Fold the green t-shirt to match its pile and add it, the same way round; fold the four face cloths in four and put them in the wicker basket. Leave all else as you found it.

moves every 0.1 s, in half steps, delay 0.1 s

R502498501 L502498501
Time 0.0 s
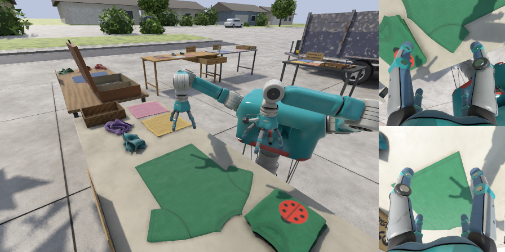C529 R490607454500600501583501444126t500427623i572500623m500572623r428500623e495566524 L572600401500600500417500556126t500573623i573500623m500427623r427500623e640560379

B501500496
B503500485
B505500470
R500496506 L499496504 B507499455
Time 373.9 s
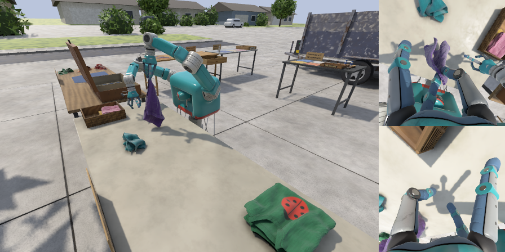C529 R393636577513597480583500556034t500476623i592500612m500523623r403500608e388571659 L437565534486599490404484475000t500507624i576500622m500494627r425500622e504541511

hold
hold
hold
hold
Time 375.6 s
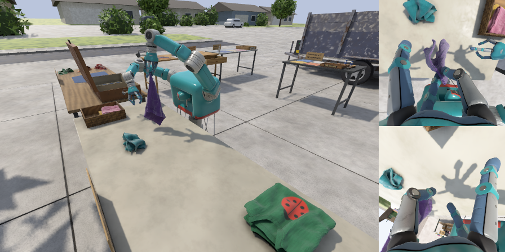C529 R398627576529585456582501557034t500476623i592500612m500523623r403500608e386574671 L439561533484599496402485512000t500507624i576500622m500494627r425500622e507540510

R518476494476500482500 L511482499498534499500e507496501
R516478493476500482500 L511482499500534500500e513490503
R521480491476500482500 L511482499500534500500e510494501
R521482491476500485500 L511482499500534500500e504498498
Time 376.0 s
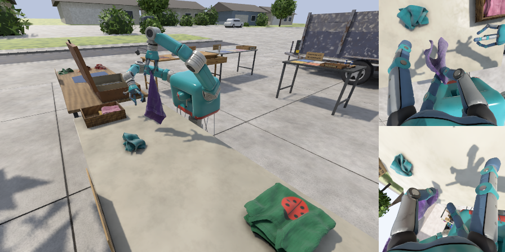C529 R402622574540571442582500557034t500476623i592500612m500523623r403500608e385579677 L442558533484599499408485537000t500507624i576500622m500494627r425500622e509540509

R520482488476500485500 L511482499500534500500e506496500
R522482487476500482500 L511484499500534500500e507494504
R524482487476498482500 L511484499500534500500e505494504
R524484487476498482500 L511482499498534499500e503494505
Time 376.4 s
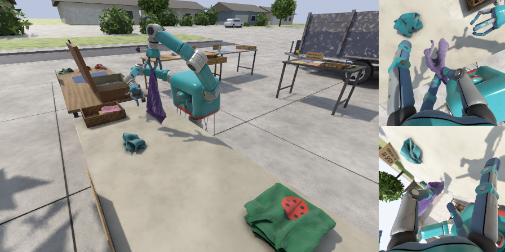C529 R406618571548554431582500557034t500476623i592500612m500523623r403500608e385586680 L444555533485599504421486559000t500507624i576500622m500494627r425500622e510539509

R524486484476500485500 L511482499500534500500e503490505
R525486482476500485500 L510484501500534500500e503494505
R527486481476500482500 L511482499500534500500e502494507
R525490479476500482500 L510484498498534499500e501492508
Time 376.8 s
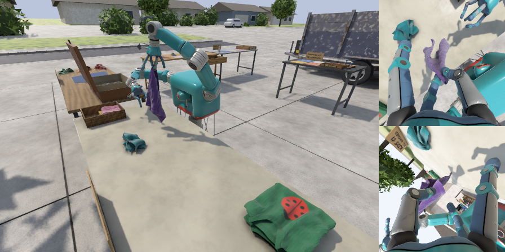C529 R412614567554534423582501557034t500476623i592500612m500523623r403500608e383595680 L446551532486599507439486578000t500507624i576500622m500494627r425500622e511538510

R525490479477500484500 L508484499500532497500e499494507
R527490481480500486500 L510484501500530500500e502494507
R525494482482500487500 L508486499500526500500e505492509
R521496484483500489500 L508488499500522500500
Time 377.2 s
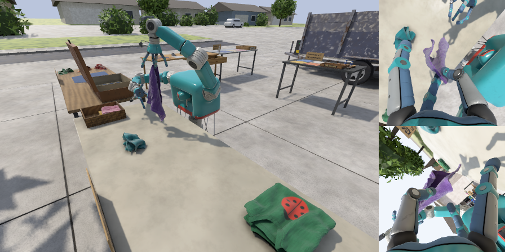C529 R417612562557514419582500557034t500476623i592500612m500523623r403500608e383607677 L447549532490599510460487591000t500507624i576500622m500494627r425500622e511536512

R515494489486500491500 L507490501500518500500
R511496491490500494500 L506492500500514500500
R509496492 L504492501500510500500
R508498496497500497500
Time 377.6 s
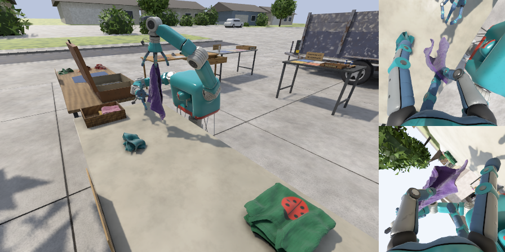C529 R420611559557502418582501557034t500476623i592500612m500523623r403500608e384616674 L449547531491599511473487595000t500506624i576500622m500494627r425500622e511536513

L502496501500502500500
hold
hold
hold
